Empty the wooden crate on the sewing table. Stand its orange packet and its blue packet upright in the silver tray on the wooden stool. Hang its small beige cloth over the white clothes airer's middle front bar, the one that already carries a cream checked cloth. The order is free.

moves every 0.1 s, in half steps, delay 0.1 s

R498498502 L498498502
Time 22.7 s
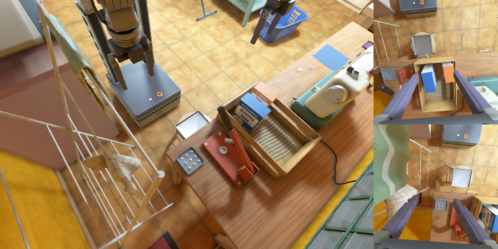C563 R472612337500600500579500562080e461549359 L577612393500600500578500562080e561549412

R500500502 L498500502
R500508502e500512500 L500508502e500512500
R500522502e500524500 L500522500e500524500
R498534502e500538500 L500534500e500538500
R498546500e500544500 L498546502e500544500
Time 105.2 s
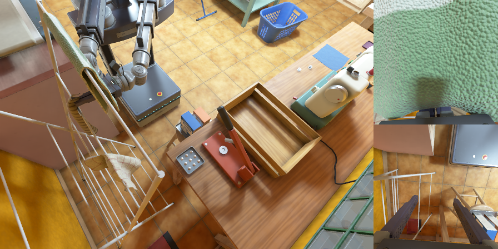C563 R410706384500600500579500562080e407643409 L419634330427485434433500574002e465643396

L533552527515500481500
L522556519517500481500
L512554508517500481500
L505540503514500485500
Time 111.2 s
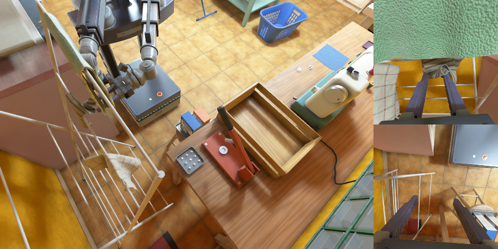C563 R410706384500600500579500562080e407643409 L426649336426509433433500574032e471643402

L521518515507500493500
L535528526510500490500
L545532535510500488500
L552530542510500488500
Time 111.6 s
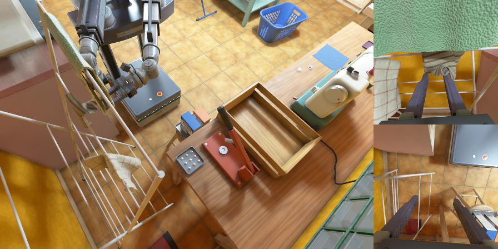C563 R410706384500600500579500562080e407643409 L429653338427515434433500574032e473643404

L554524543509500492500
L555514545505500495500
L559506544
L557500545
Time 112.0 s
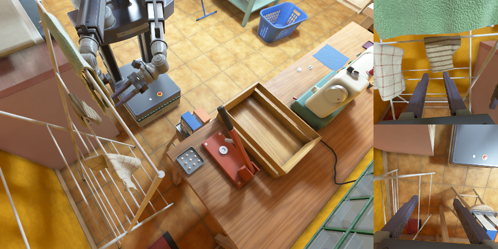C563 R410706384500600500579500562080e407643409 L440658346428523435433500574032e481643412

L556498543
L552498540
L545498535
L531500527
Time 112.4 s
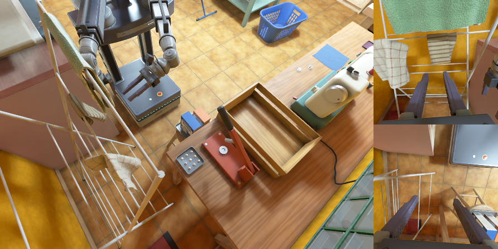C563 R410706384500600500579500562080e407643409 L451658355428523435433500574032e490643420

L519500517
L510498508
hold
hold
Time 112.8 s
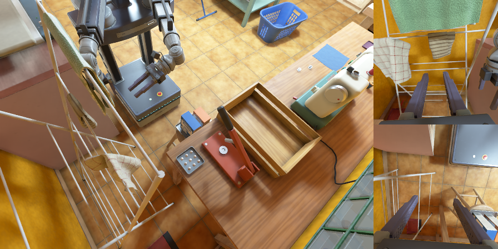C563 R410706384500600500579500562080e407643409 L455658359428523435433500574032e494643424

hold
hold
L500500500500500500540
L500500500500500500540
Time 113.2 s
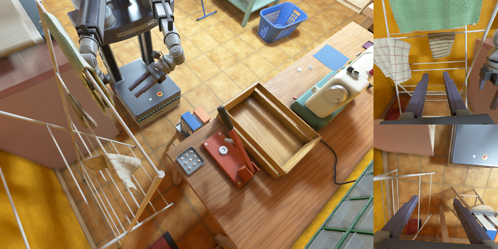C563 R410706384500600500579500562080e407643409 L456658359428523435433500574032e494643424

L500498500500500500540
L500498502500500500540
L500498502500500500540
hold
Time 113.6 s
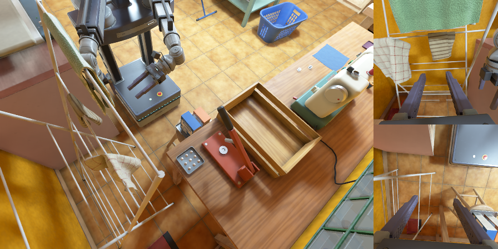C563 R410706384500600500579500562080e407643409 L455658359428523435433500574049e494643423

hold
hold
hold
hold
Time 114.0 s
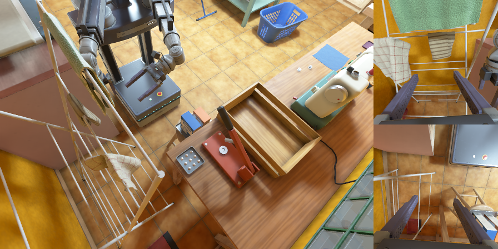C563 R410706384500600500579500562080e407643409 L455658359428523435433500574080e494643424

hold
hold
hold
hold
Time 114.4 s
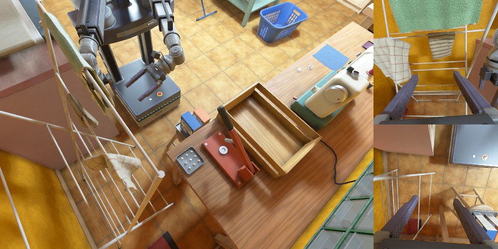C563 R410706384500600500579500562080e407643409 L455658359428523435433500574080e494643424

hold
hold
hold
hold
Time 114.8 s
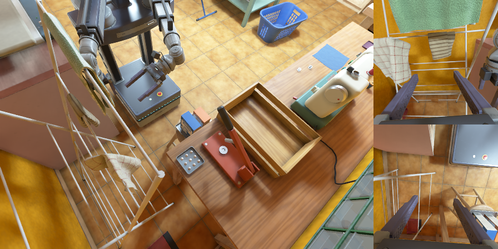C563 R410706384500600500579500562080e407643409 L455658359428523435433500574080e494643424

hold
hold
hold
hold
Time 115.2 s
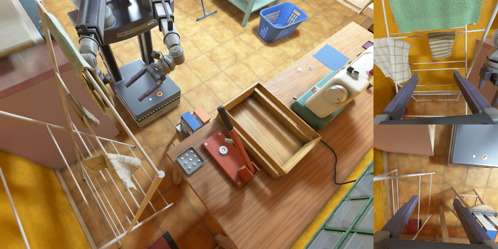C563 R410706384500600500579500562080e407643409 L455658359428523435433500574080e494643424

hold
hold
hold
hold
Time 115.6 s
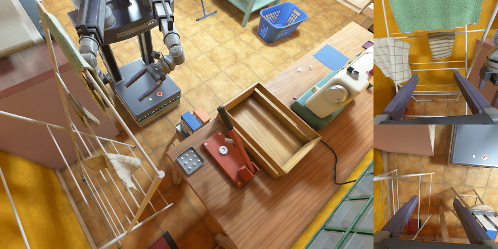C563 R410706384500600500579500562080e407643409 L455658359428523435433500574080e494643424

hold
hold
hold
hold
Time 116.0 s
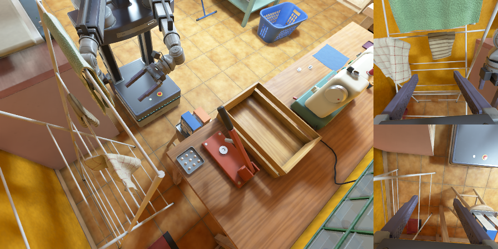C563 R410706384500600500579500562080e407643409 L455658359428523435433500574080e494643424

hold
hold
hold
hold
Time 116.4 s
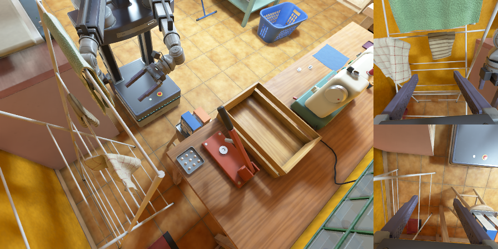C563 R410706384500600500579500562080e407643409 L455658359428523435433500574080e494643424

done
